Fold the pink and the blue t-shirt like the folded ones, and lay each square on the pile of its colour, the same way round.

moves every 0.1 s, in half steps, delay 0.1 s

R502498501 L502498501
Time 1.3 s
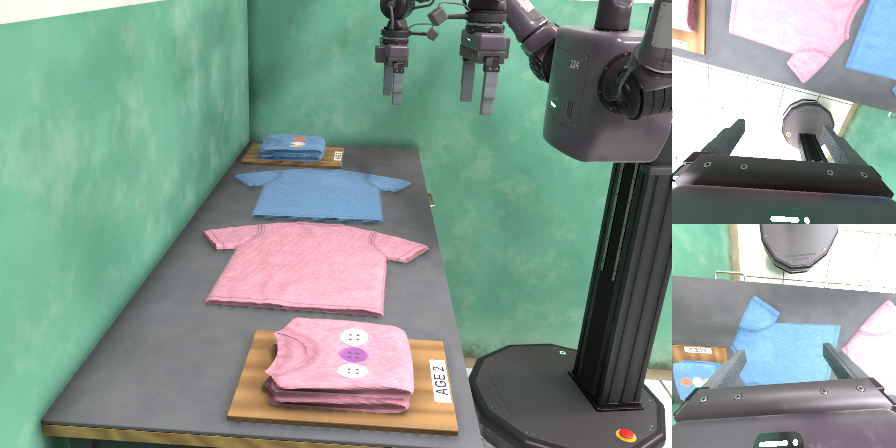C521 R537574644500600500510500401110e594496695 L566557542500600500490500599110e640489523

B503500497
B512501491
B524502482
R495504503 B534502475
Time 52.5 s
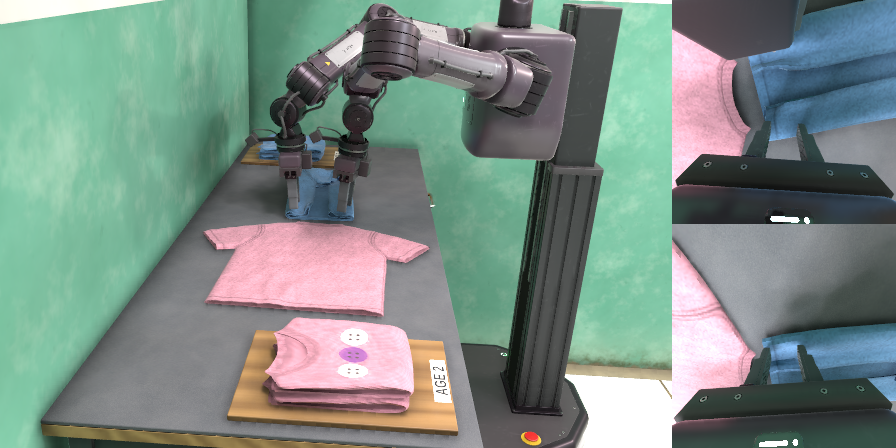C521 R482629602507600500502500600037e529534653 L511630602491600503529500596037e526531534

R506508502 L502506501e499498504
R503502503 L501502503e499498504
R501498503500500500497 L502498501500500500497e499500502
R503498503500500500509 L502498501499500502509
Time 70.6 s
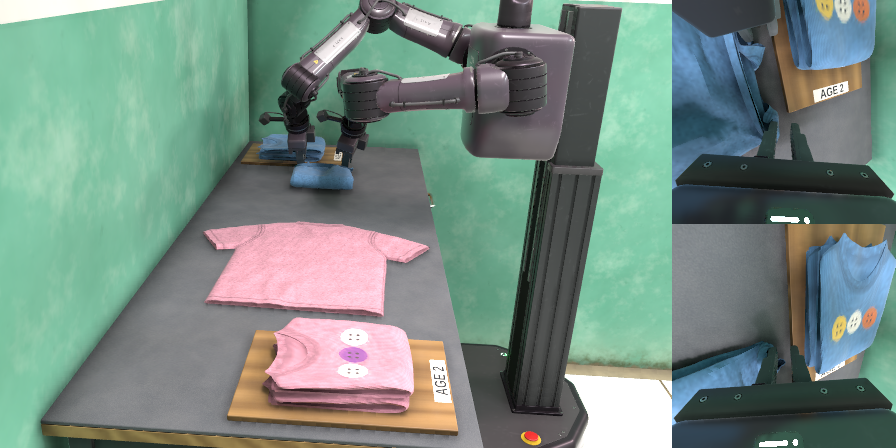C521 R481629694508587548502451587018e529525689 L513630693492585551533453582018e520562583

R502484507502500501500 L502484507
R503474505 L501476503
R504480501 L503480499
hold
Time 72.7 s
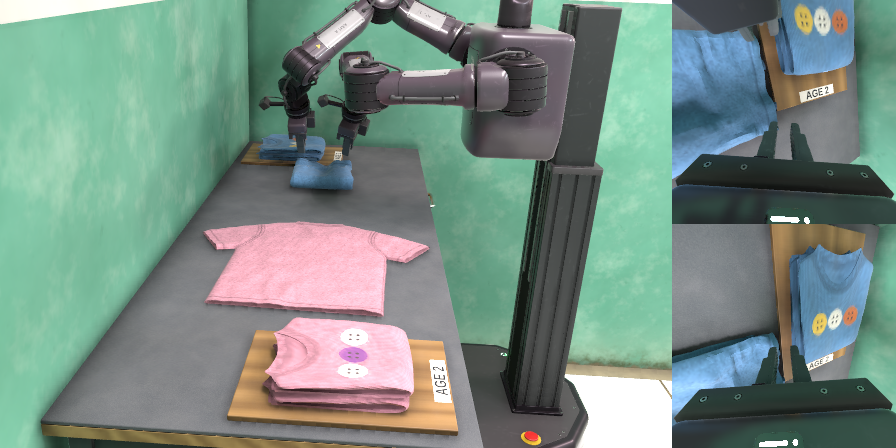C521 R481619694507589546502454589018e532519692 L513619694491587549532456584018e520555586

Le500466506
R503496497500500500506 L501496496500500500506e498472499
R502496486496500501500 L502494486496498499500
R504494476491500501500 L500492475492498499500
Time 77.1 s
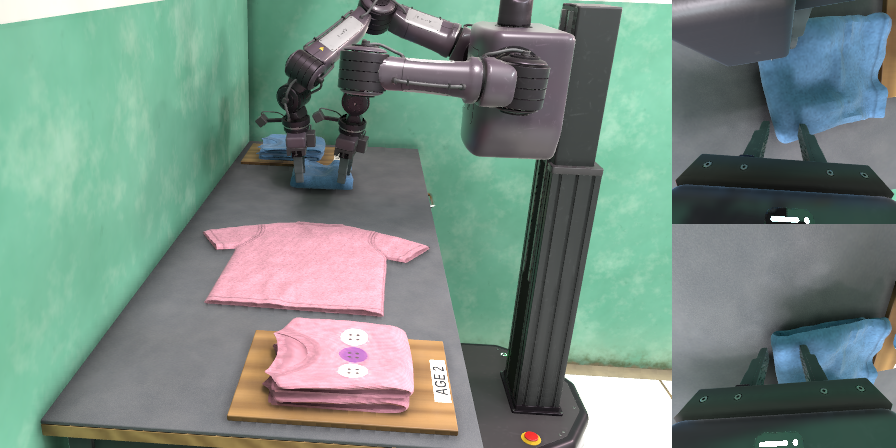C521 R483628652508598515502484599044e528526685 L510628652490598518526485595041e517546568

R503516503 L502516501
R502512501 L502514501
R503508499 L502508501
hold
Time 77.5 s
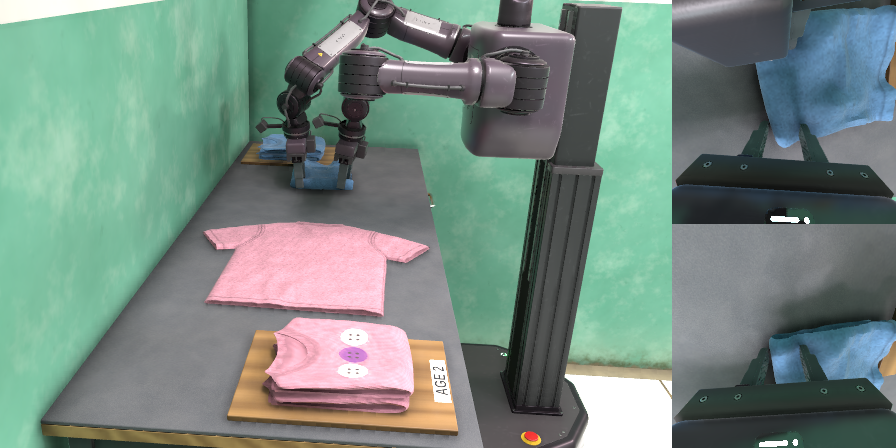C521 R483631652508598515502484599044e527528686 L510631653490598518526485595044e517548569

L503500499
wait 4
L500500500
R502502501 L500502500
L502504501
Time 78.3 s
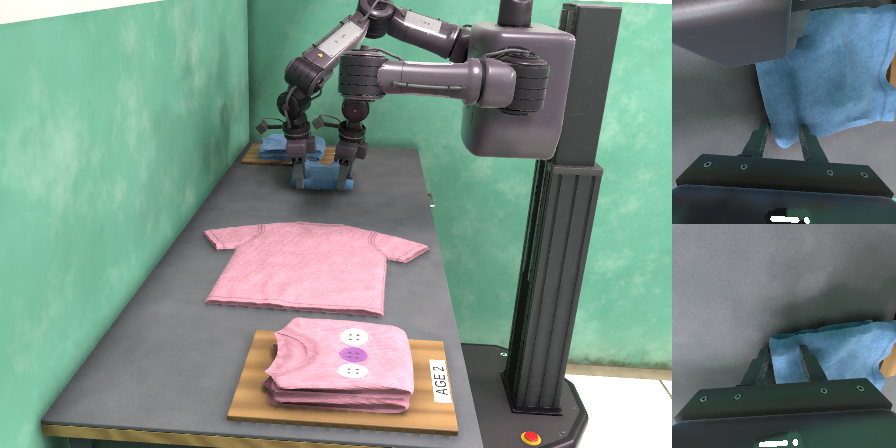C521 R483631652508598515502484599044e527528686 L510631653490598518526485595044e517548569

L502506501
R503500499 L502506501
R503502499 L502504501
L502504501
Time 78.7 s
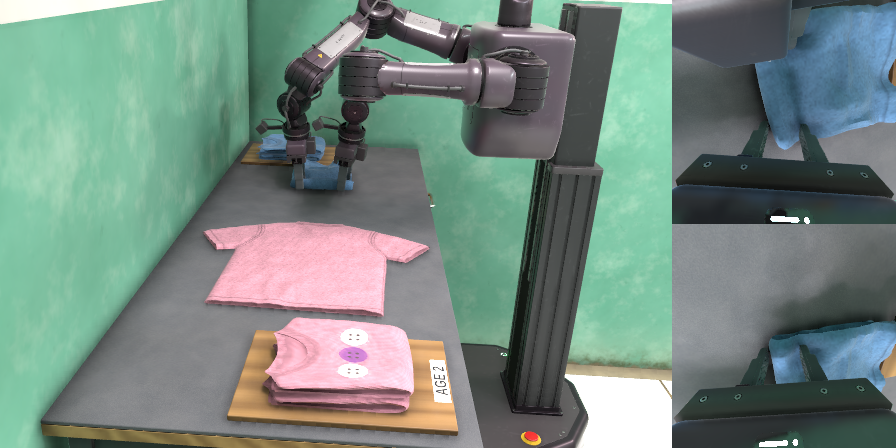C521 R483632652508598515502484599044e527528686 L510632653490598518526485595044e517549569

R502502501 L500506500
hold
L503504499
hold
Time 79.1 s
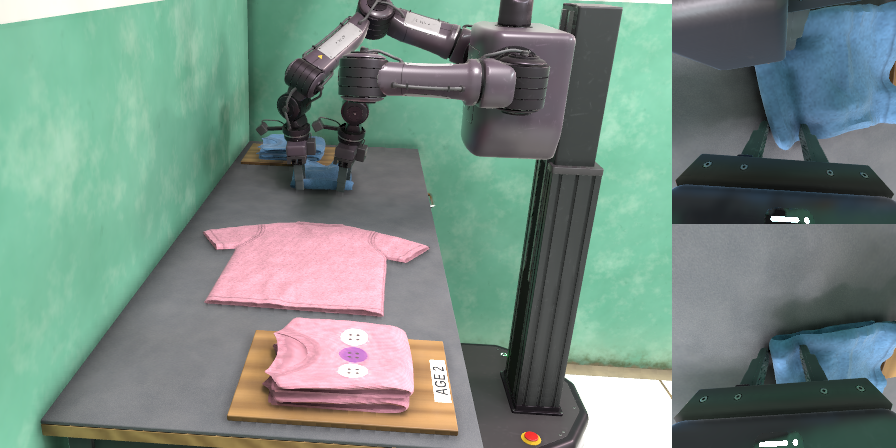C521 R483632652508598516502484599044e527528686 L510633653490598518526485595044e517549569

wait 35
R502502501
hold
R502502501
hold
R502502501500500500495 L503506499500500500495
hold
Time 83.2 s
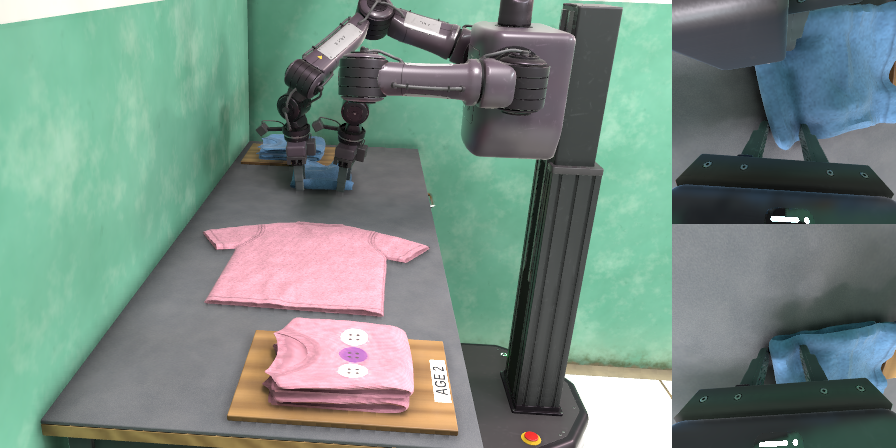C521 R483633653508598516502484599044e527529685 L510633653490598519526484595044e517549569

R502502501 L503504499
hold
R503504499499500502497 L501506498
hold
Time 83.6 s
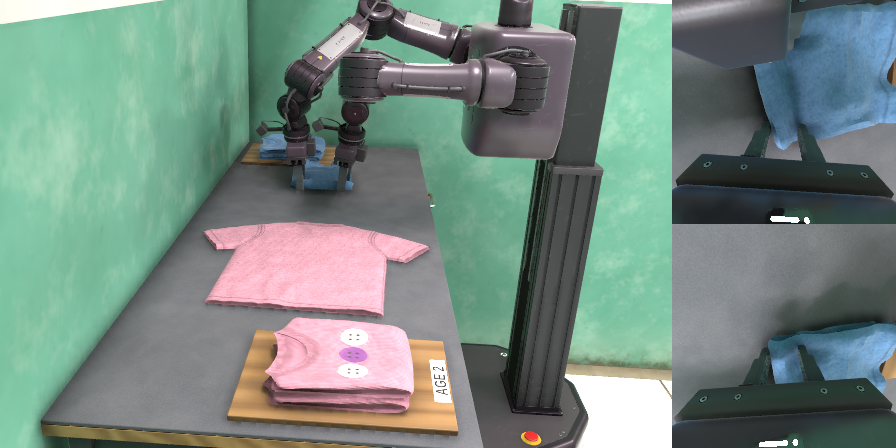C521 R483633653507598516503484599037e527529686 L510633653490598519526484595039e517549569

R503502497498500499496 L501504498498500499494
R502502494501500498500 L501504496500500500500
R502504492503498499493 L501504492502500501493
R503504490502498501500 L502504488502500501500
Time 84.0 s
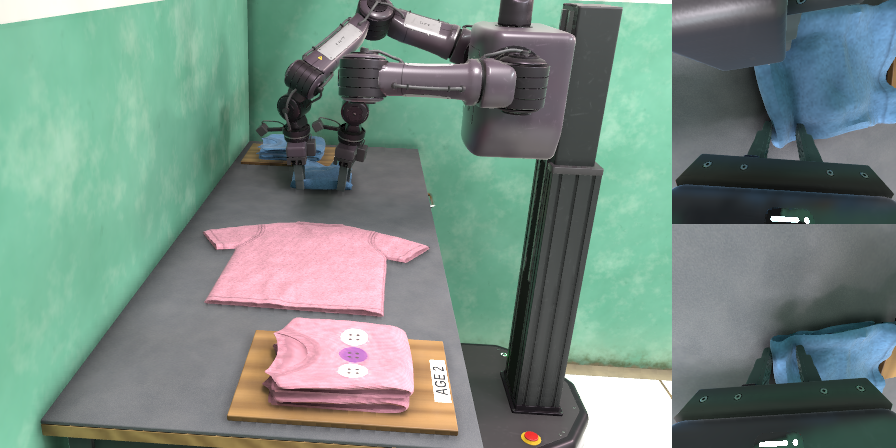C521 R483633653508598517502482598028e527529684 L510633653490597520526483595028e517550568

R502504488502500501494 L502506488502500501494
R502504488502500501500 L502506488503500499500
R503504490504500499493 L502506488503502499492
R504504489 L502506488502502501500
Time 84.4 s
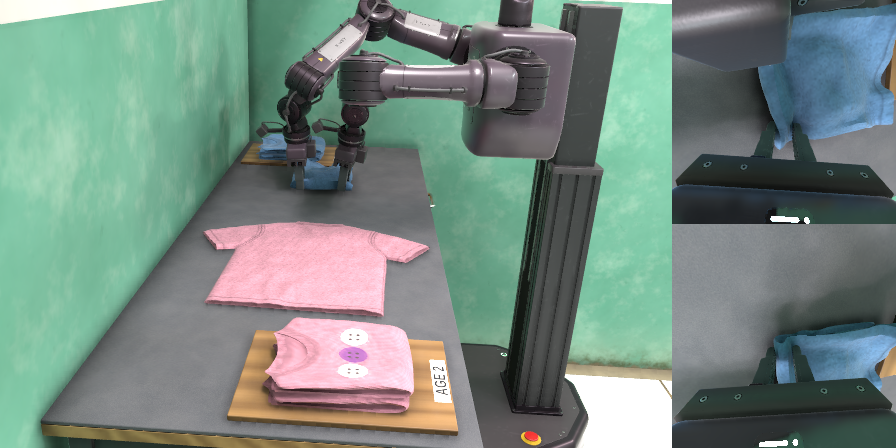C521 R483633651508598520502479598017e527529681 L510633652490597523526480594018e517550564

R502506488502500501491 L500508485502500501491
R502506488502500501491 L500508485502500501491
R502506488503498499494 L500510485502500501494
R502506488503498499494 L500510487501500498494
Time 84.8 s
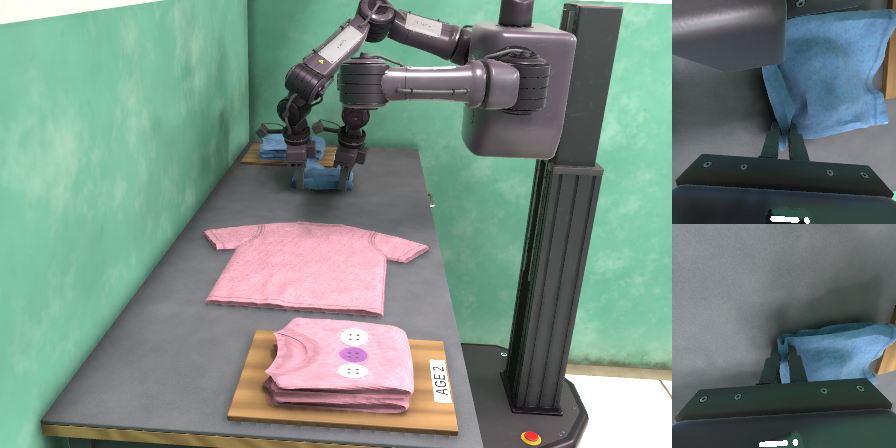C521 R483633650507597523503477597011e526530679 L510633651490596526526477594010e517551561

R502506488500500500494 L500510487499500497495
L502510488498500499495
R502504492498498499500
hold
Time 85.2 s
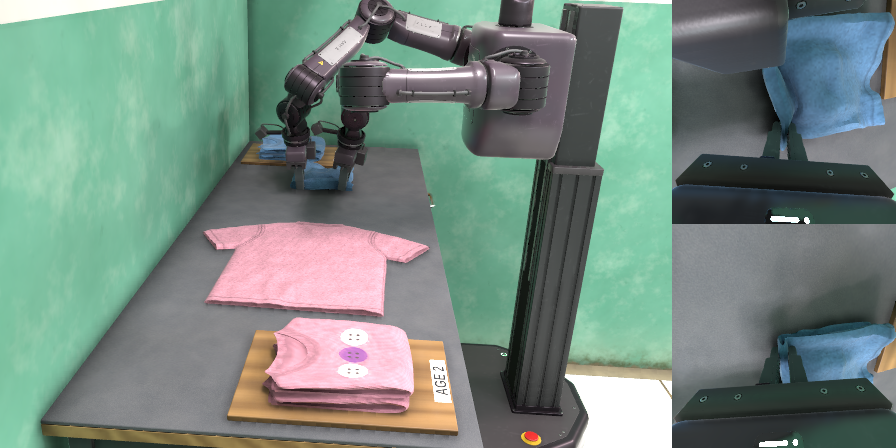C521 R483633650508597525502475597009e526530676 L510633650490595528526475593009e517552558

R501506492498500499495
R500506494498500499495
hold
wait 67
R502498501497496501500 L504500495496500501500
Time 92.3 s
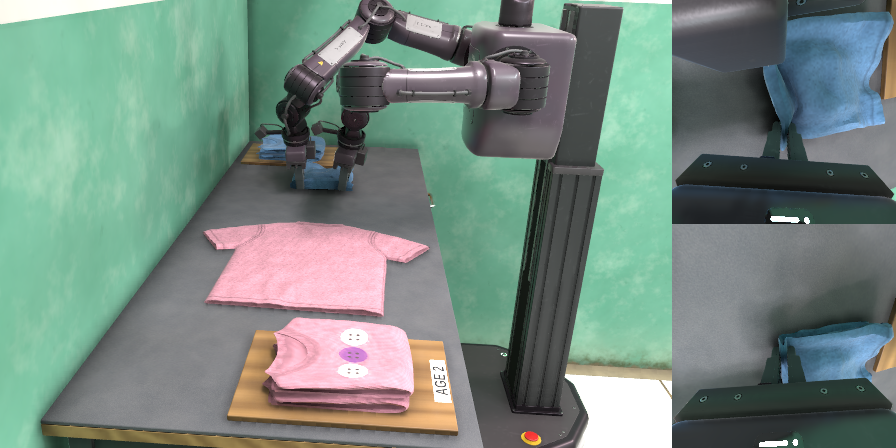C521 R483633649508596525502475597009e526530676 L510633650490595528526475593009e517552558

R502490507497494501500 L504490501494502500500
R502484513496496501500 L503482509496504501500
R501476515 L504476514497504501500
R503470518499502502500 L506472514497504501500
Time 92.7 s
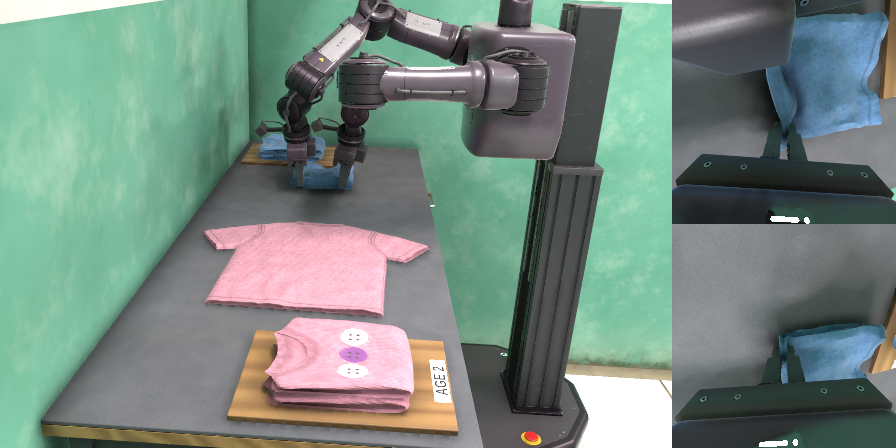C521 R483630651507597523500477597008e527527680 L510630651490596526527478594008e517549562

R505470518499502502500 L505470516498506499500
R502468520497502501500 L503468516498506499500
R503466518498504499500 L504466514497506501500
R501464515498504499500 L505464512497506501500
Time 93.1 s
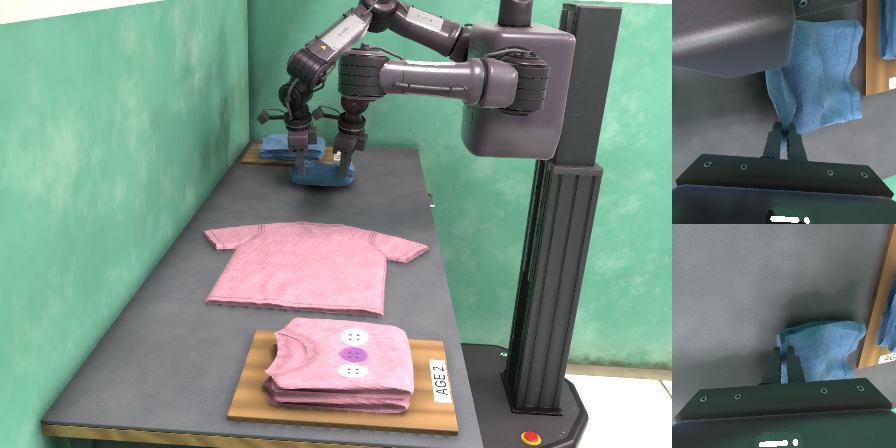C521 R483623656507597522502478598008e529522686 L510624655491597524531480593008e517545566

R501462515496504499500 L503462511497508501500
R502460513496504501500 L503462509496508501500e505458516
R502458513497506501500 L504458508496508501500e509446518
R503454511496506501500 L502454507496508501500e510454516
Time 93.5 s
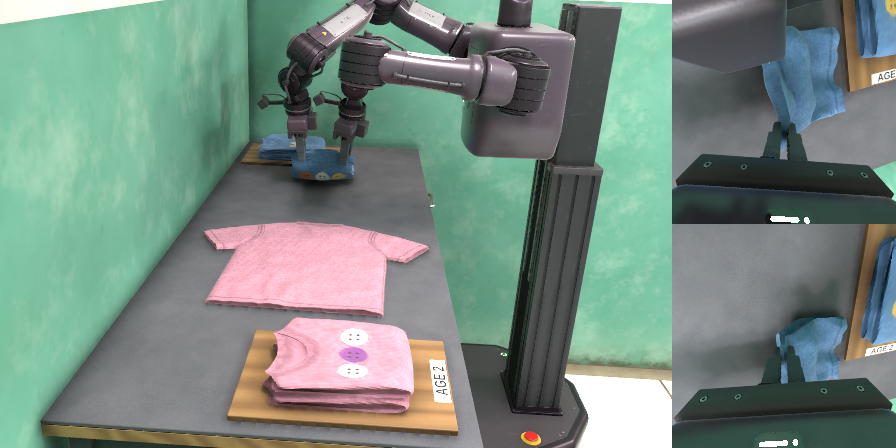C521 R483615659508598519505481598008e532518690 L510615657491597522536482592008e518537570

R501452509494506500500e517470507 L501450504496508501500e512454516
R499450508494506500500e518464502 L501450504494510500500e515446518
R499450508493506502500e517472506 L501450503493510502500e517452520
R499452508493508502500 L497450501491510501500e519454521
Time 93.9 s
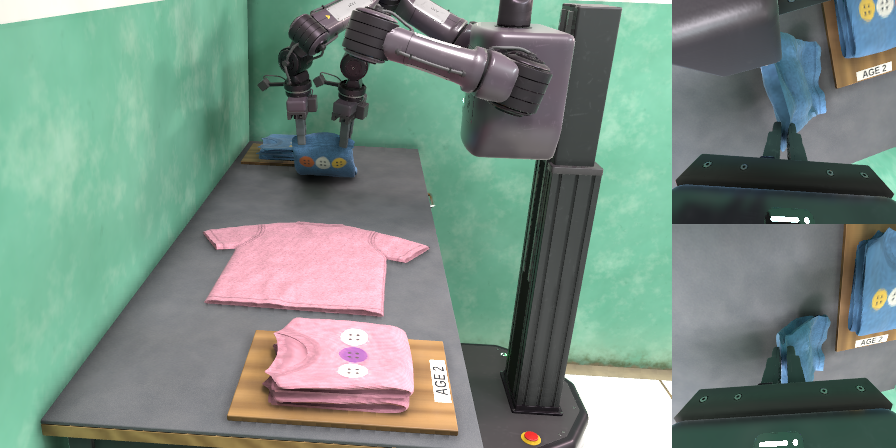C521 R483604661508599514509485598008e537510693 L510604659492598518543486589008e522526574

R498454508491510501500 L498454499491512501500e524448523
R496456507491512501500 L496456494491512501500e527446519
R496458505489512501500e512486508 L494458492491512501500e529448520
R494460500489516503500e515482507 L490460486489512503500e533450521
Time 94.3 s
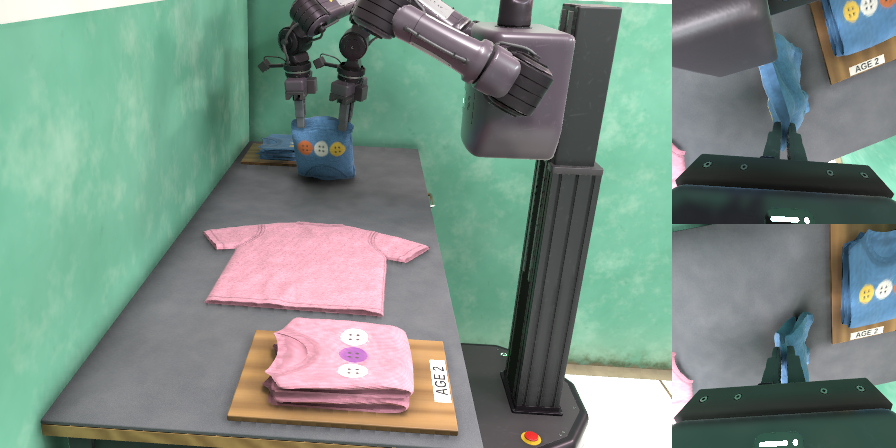C521 R482594663508599506517492598008e541506697 L509594658493599512550493586008e528513578

R492462499488520505500e511490510 L489462482488512505500e534454519
R490464499488520505500 L486464479488514505500e532462519
R489466496487522506500 L482464477486514504500e534464519
R486468498487524506500 L478468476486514506500e535464522
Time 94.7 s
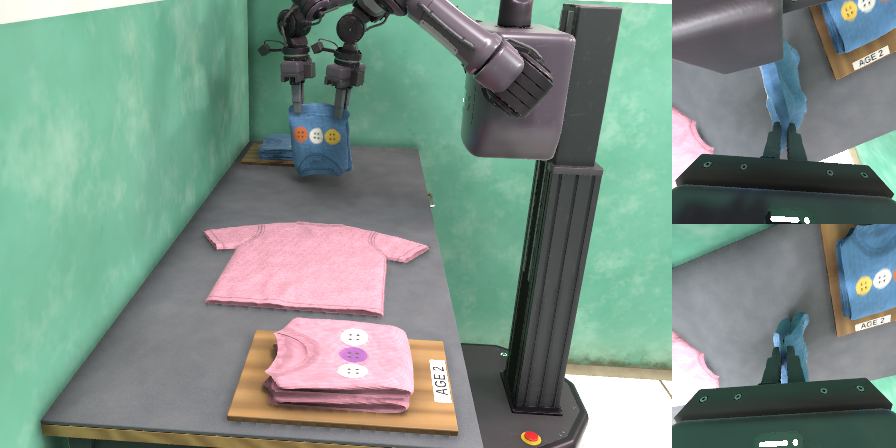C521 R480586664506600496531502595007e544505701 L506586655491599504559502581008e535504581

R486470498486526506500 L476470476487514508500e530472518
R487476496487526508500 L478474476489516509500e523480514
R489480496489524509500 L476478476489516509500e519486512
R488482498489524509500 L476482477489516509500e518488514
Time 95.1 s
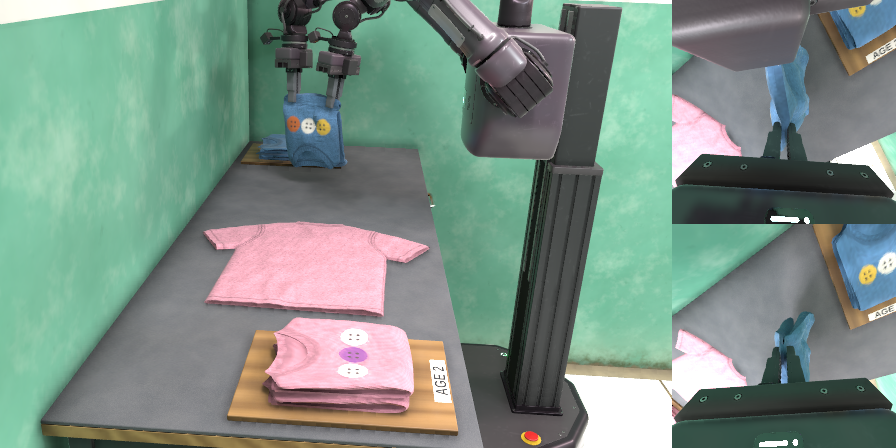C521 R476580663498599485549514586007e546506708 L500580650485599496567513573008e541498584

R487482500489524509500 L475484481491516510500
R485482500491524510500 L474484483491516510500
R485484500491522510500 L473484481493516510500
R486486498491522510500 L473484481492516512500
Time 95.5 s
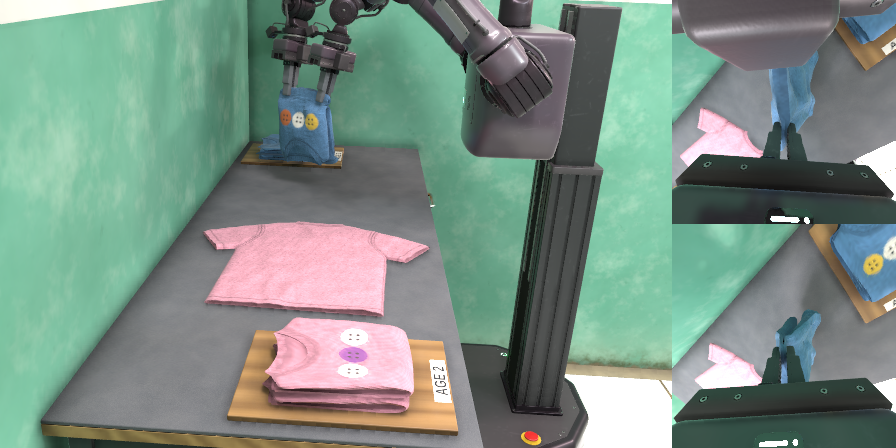C521 R473576664488597479562524575007e549508714 L494577646478597491574523563008e544496585

R486486498493524510500 L470486482492514512500
R485488500493524510500 L471488484494514511500
R485490500493522510500 L469490486496516511500
R486492498495522509500 L469490486496516511500
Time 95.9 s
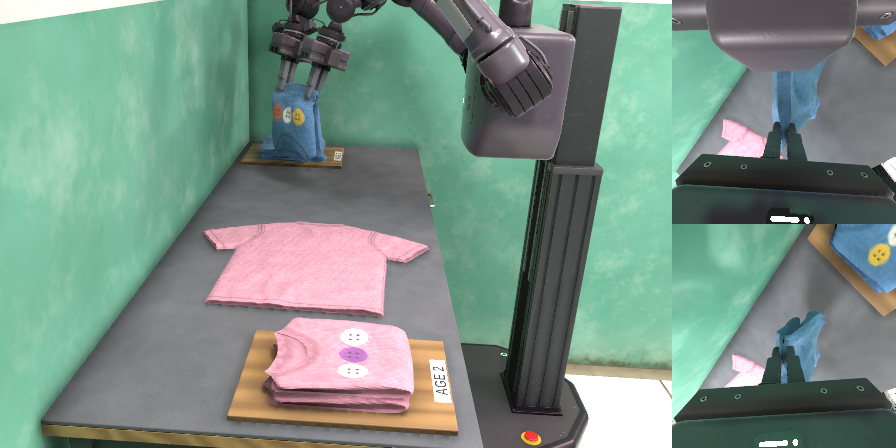C521 R469574664477594475572534561007e551511719 L486574643468594489578532553008e546494585

R486492498497522510500 L471490484496514511500
R486492498496520511500 L473492487496514511500
R486494498494520511500 L474494490496514511500
R487494500495518509500 L474494490499514510500
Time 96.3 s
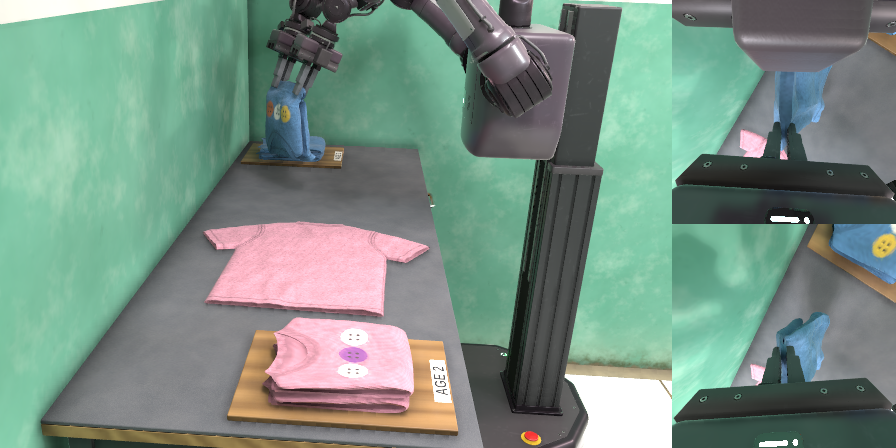C521 R465572664466591477578541548007e552512722 L479573640459591491581541543008e546493583

R490496499498516508500 L474496490499512508500
R490496497498516508500 L476498490499512508500
R490498497498516508500 L482498492499510508500
L491498495500506506500
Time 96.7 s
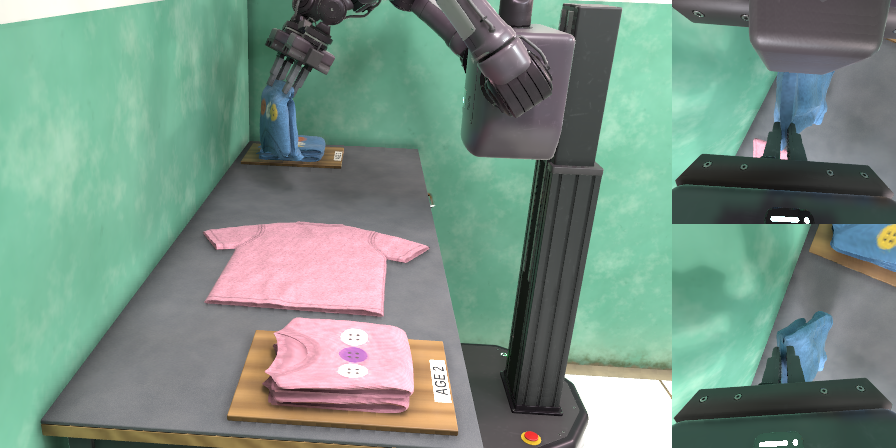C521 R462572664458588479581547536007e552513723 L473572639453588494582546535008e545493580

R501498498
L503498497
R503498499
hold
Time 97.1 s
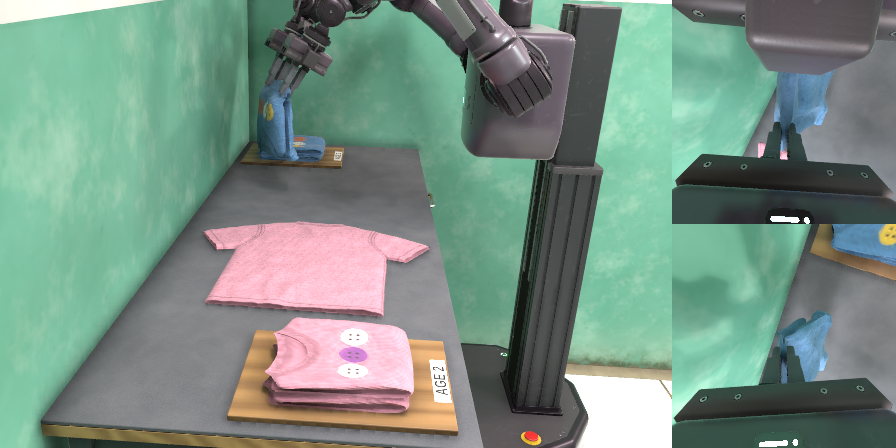C521 R462572664457588480581548534007e552513723 L473572639451587495581547534008e545493579

hold
hold
L504498495
hold
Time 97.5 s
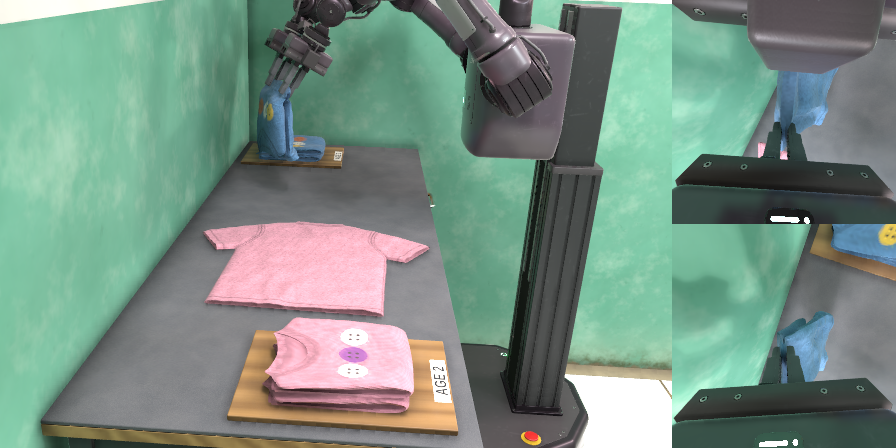C521 R462572664457588480581548534007e552513723 L473572639451587495581547534008e545493579

hold
hold
hold
hold
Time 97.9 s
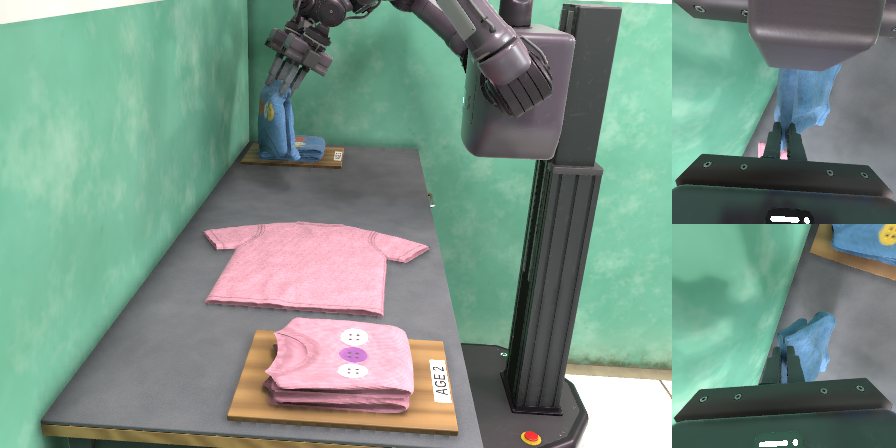C521 R462572664457588480581548534007e552513723 L473572638451587495581547534008e545493579

hold
hold
hold
hold
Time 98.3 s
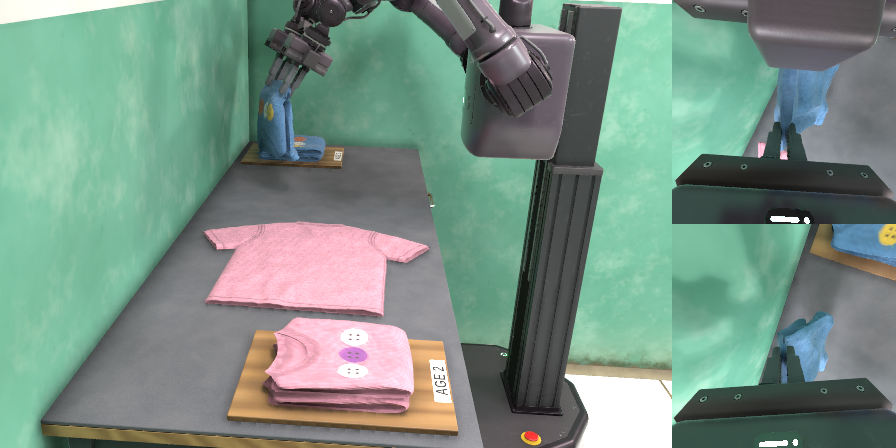C521 R462572664457588480581548534007e552513723 L473572638451587495581547534008e545493579

hold
hold
hold
hold
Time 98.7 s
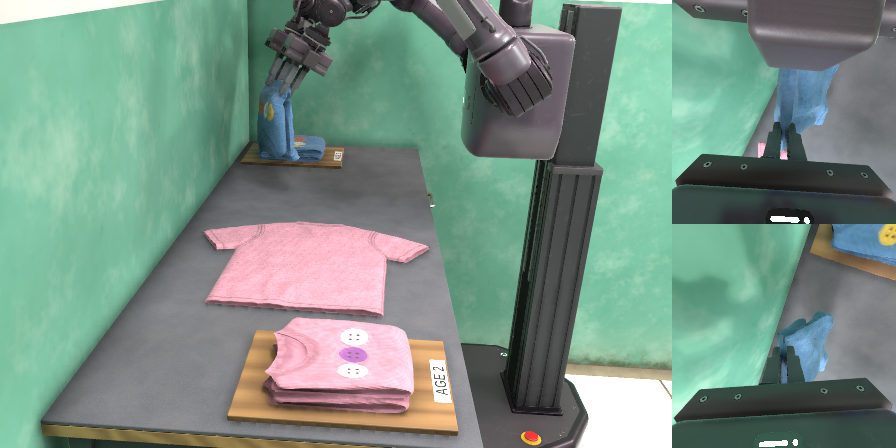C521 R462572664457588480581548534007e552513723 L473572638451587495581547534008e545493579

hold
hold
hold
B500500497
B500500487
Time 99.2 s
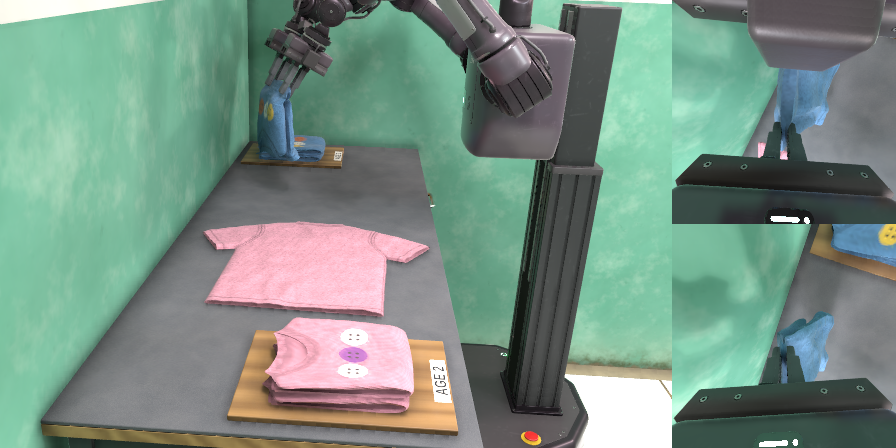C521 R462572664457588480581548534007e552513723 L473572639451587495581547533008e545493579

B500500472
B500500457
B500500445
B500500437
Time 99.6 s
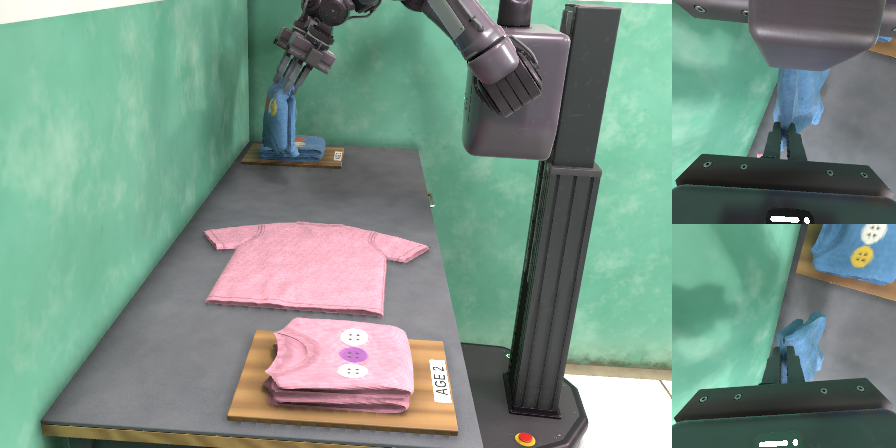C521 R469572682455588486585548524007e565513730 L476572656451587501585547523008e540493588

B500500432
B500500431
B500500434
B500500440
